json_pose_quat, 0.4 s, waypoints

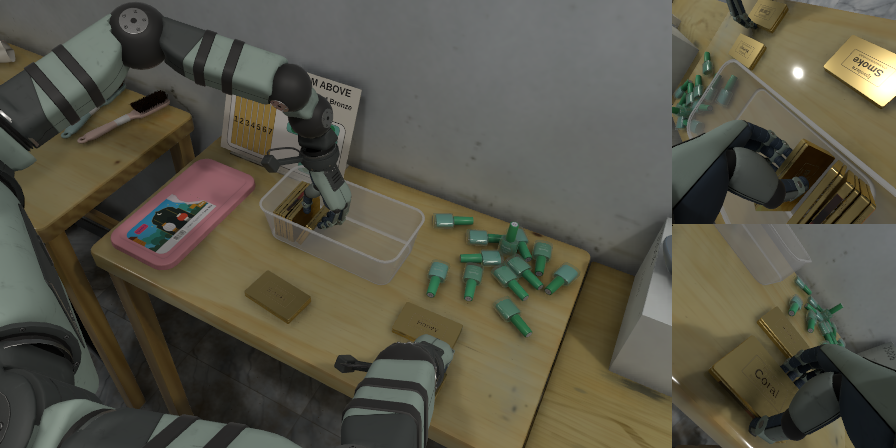R 519 -227 12, 2 0 -100, 88 47 2, 55, tips 13 4 104, 18 71 105, 3 72 105, -11 72 102. L 541 110 58, -19 38 -91, -38 82 43, 22, tips 13 -21 104, 18 -56 105, 3 -55 105, -11 -55 103. Base. Camera 180 -550 795, 37 60 -71, 85 -53 -1
{"right": {"position": [0.519, -0.227, 0.012], "rotation": [0.008, 0.515, 0.857, 0.005], "gripper": 0.055, "thumb": [0.013, 0.004, 0.104], "index": [0.018, 0.071, 0.105], "middle": [0.003, 0.072, 0.105], "ring": [-0.011, 0.072, 0.102]}, "left": {"position": [0.541, 0.110, 0.058], "rotation": [0.052, 0.210, -0.953, -0.212], "gripper": 0.022, "thumb": [0.013, -0.021, 0.104], "index": [0.018, -0.056, 0.105], "middle": [0.003, -0.055, 0.105], "ring": [-0.011, -0.055, 0.103]}, "base": [0.000, 0.000, 0.000]}

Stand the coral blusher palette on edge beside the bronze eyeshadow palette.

{"right": {"position": [0.519, -0.227, 0.010], "rotation": [0.009, 0.516, 0.857, 0.008], "gripper": 0.040, "thumb": [0.014, 0.027, 0.102], "index": [0.018, 0.058, 0.104], "middle": [0.003, 0.065, 0.104], "ring": [-0.011, 0.068, 0.102]}, "left": {"position": [0.542, 0.110, 0.057], "gripper": 0.023, "thumb": [0.013, -0.022, 0.105], "index": [0.018, -0.058, 0.105], "middle": [0.003, -0.057, 0.105], "ring": [-0.011, -0.057, 0.103]}}
